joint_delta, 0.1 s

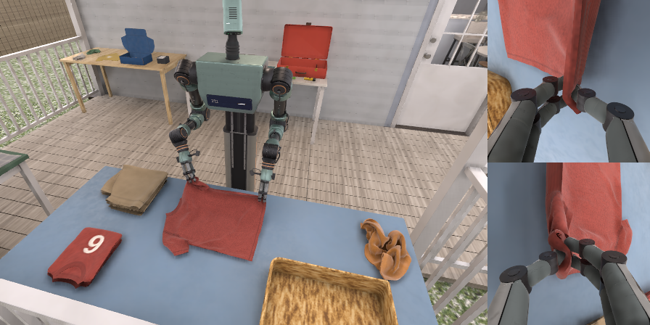R joints -32 0 132 28 -69 -11, 354 -137 903, 48 43 -76, 84 1 54, 0, tips 0 -10 144, 12 2 147, -12 4 147. L joints -31 -1 129 1 -65 0, 375 230 873, 54 -3 -84, -84 -1 -54, 0, tips 0 7 145, 12 -3 147, -12 0 146. Torso joints 797. Base. Camera 1285 346 1761, -78 -18 -59, -23 97 1

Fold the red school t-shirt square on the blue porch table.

R460499494504522486500t500531480i500474484m500475484 L467501492501521500500t500468479i500527483m500526483 B500500500
